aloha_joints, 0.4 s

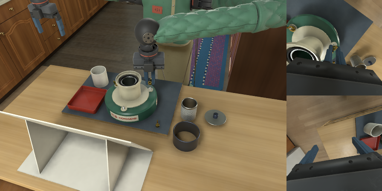R joints 124 66 -105 114 -72 99 -133, 653 -387 224, 0 0 -100, 0 100 0, 110. L joints 108 38 -100 107 -77 87 -97, 738 102 112, 0 0 -100, -27 96 0, 12. Torso joints 514. Camera 1367 336 663, -67 -29 -68, -34 94 -6
[1.883, 0.669, -1.750, 1.865, -1.344, 1.512, -1.696, 0.11, 2.158, 1.155, -1.827, 1.988, -1.249, 1.732, -2.313, 1.00, 0.514]

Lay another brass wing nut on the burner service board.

[1.877, 0.718, -1.751, 2.005, -1.357, 1.489, -1.809, 0.00, 2.157, 1.154, -1.827, 1.987, -1.249, 1.732, -2.313, 1.00, 0.514]
